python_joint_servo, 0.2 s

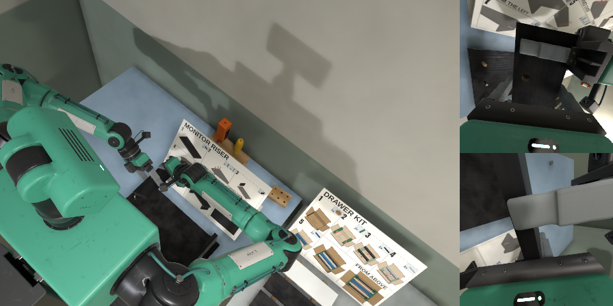R joints 58 23 -98 103 60 -34 -97, 429 121 151, 0 71 -71, 0 71 71, 16. L joints 42 59 -84 125 74 -35 55, 359 107 175, 0 -72 -70, 1 -70 72, 94. Torso joints 848. Base. Camera 14 -324 1378, 45 22 -86, 63 -77 14
right.servo_j([1.008, 0.395, -1.709, 1.804, 1.056, -0.590, -1.689])
right.gripper.move(0.016)
left.servo_j([0.730, 1.036, -1.464, 2.189, 1.295, -0.607, 0.964])
left.gripper.move(0.094)
torso.move(0.848)
base.move(0.000, 0.000, 0.000)

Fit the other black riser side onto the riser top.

right.servo_j([1.005, 0.392, -1.705, 1.806, 1.034, -0.601, -1.671])
right.gripper.move(0.000)
left.servo_j([0.731, 1.035, -1.463, 2.190, 1.296, -0.609, 0.966])
left.gripper.move(0.110)
